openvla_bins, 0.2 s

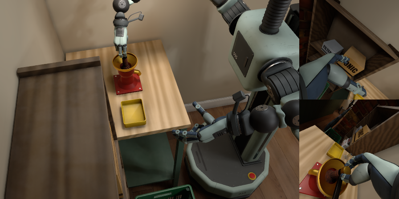R -113 -209 1220, 2 62 78, -10 78 -62, 20, tips 14 24 104, 20 55 105, 5 57 105, -8 34 48. L 101 54 764, -71 -38 60, 57 -80 17, 81, tips 13 11 103, 20 -89 104, 5 -89 105, -9 -33 56. Base. Camera 1833, -2 -62 -78

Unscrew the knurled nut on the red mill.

128 128 128 127 81 69 15 128 128 128 128 128 128 128 128 128 128 128 128 128 128 128 128 128 128 255 128 128 128 128 128 128 128 128 128 128 128 128 128 128 128
